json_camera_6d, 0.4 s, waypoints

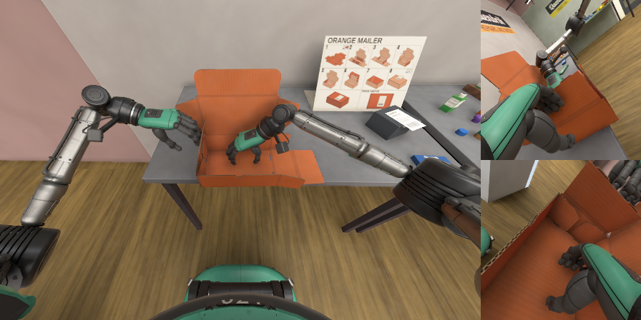R 17 4 578, 0 60 80, -100 0 0, 63, tips 15 9 124, 21 85 125, 4 88 125, -12 89 121, -27 89 109. L -162 -48 486, 40 55 73, -92 26 30, 52, tips 15 -12 125, 21 -81 126, 4 -77 125, -12 -80 122, -28 -82 109. Base. Head 0 43. Camera 1255, 0 -61 -79
{"right": {"position": [0.017, 0.004, 0.578], "rotation": [0.003, 0.798, -0.603, -1.000, 0.002, -0.002], "gripper": 0.063, "thumb": [0.015, 0.009, 0.124], "index": [0.021, 0.085, 0.125], "middle": [0.004, 0.088, 0.125], "ring": [-0.012, 0.089, 0.121], "little": [-0.027, 0.089, 0.109]}, "left": {"position": [-0.162, -0.048, 0.486], "rotation": [0.025, 0.791, -0.611, -0.916, 0.262, 0.302], "gripper": 0.052, "thumb": [0.015, -0.012, 0.125], "index": [0.021, -0.081, 0.126], "middle": [0.004, -0.077, 0.125], "ring": [-0.012, -0.080, 0.122], "little": [-0.028, -0.082, 0.109]}, "base": [0.000, 0.000, 0.000], "head": [0.001, 0.751]}

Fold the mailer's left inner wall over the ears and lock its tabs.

{"right": {"position": [0.020, 0.013, 0.588], "rotation": [0.003, 0.793, -0.610, -1.000, 0.005, 0.001], "gripper": 0.066, "thumb": [0.015, 0.007, 0.125], "index": [0.021, 0.087, 0.125], "middle": [0.004, 0.087, 0.125], "ring": [-0.013, 0.088, 0.121], "little": [-0.027, 0.091, 0.108]}, "left": {"position": [-0.135, -0.047, 0.492], "rotation": [0.024, 0.799, -0.601, -0.937, 0.228, 0.265], "gripper": 0.048, "thumb": [0.015, -0.015, 0.125], "index": [0.021, -0.078, 0.126], "middle": [0.004, -0.078, 0.125], "ring": [-0.012, -0.078, 0.122], "little": [-0.028, -0.081, 0.109]}, "base": [0.000, 0.000, 0.000], "head": [0.001, 0.750]}
